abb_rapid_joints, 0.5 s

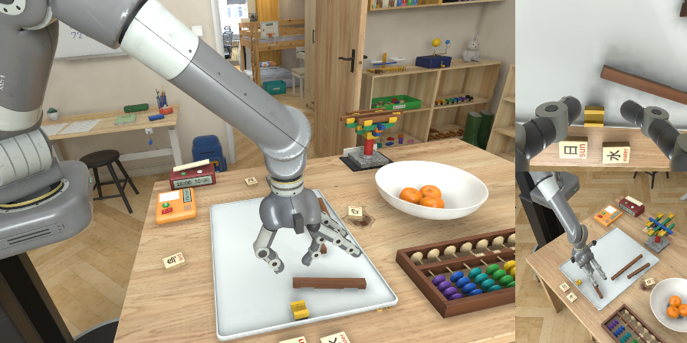R joints 59 40 29 100 -39 52 -17, 524 -335 101, 4 0 -100, 97 -25 4, 38, tips 0 -32 176, 30 124 157, 0 30 178, -30 125 157. Torso joints 713. Base. Camera 276 -743 552, 37 81 -45, 89 -44 -7
MoveAbsJ [58.7,40.5,29.4,99.7,-38.9,51.7,-16.5], vmax, fine, tool0;
g_MoveTo 38.1;
Set_thumb [0.0,-31.8,175.8];
Set_index [30.3,124.3,156.7];
Set_middle [0.0,29.6,178.1];
Set_ring [-30.3,125.0,156.5];
Set_torso [713.3];
Set_base [0.0,0.0,0.0];

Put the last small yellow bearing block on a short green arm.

MoveAbsJ [60.8,44.9,27.1,97.7,-39.6,48.5,-18.9], vmax, fine, tool0;
g_MoveTo 38.3;
Set_thumb [0.0,-31.9,175.7];
Set_index [30.3,123.9,157.2];
Set_middle [0.0,29.7,178.0];
Set_ring [-30.3,124.9,156.6];
Set_base [0.1,0.0,0.0];
